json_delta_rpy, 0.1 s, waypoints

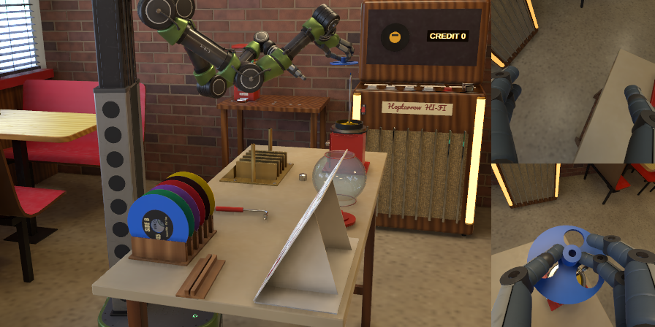R 738 89 438, 63 49 -60, 74 -62 27, 20, tips 0 -19 148, 12 24 147, -12 12 145. L 599 503 312, 74 10 -67, 14 -99 0, 126, tips 0 74 145, 12 -72 147, -12 -72 147. Base. Camera 420 -2177 690, -3 96 -28, 100 2 -2

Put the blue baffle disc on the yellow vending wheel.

{"right": {"position": {"x": 22.6, "y": -23.5, "z": -20.0}, "rotation": {"roll": -0.5, "pitch": 0.1, "yaw": 1.7}, "grip": 0.05, "thumb": {"thumb_x": 0.0, "thumb_y": 4.7, "thumb_z": -1.7}, "index": {"index_x": 0.0, "index_y": 0.9, "index_z": 0.1}, "middle": {"middle_x": 0.0, "middle_y": -9.3, "middle_z": -4.3}}, "left": {"position": {"x": 0.4, "y": -0.3, "z": -0.3}, "thumb": {"thumb_x": 0.0, "thumb_y": -0.1, "thumb_z": 0.0}, "index": {"index_x": 0.0, "index_y": 0.1, "index_z": 0.1}, "middle": {"middle_x": 0.0, "middle_y": -0.1, "middle_z": -0.1}}, "base": {"forward": -0.1, "left": -0.1, "turn_left": -0.1}}
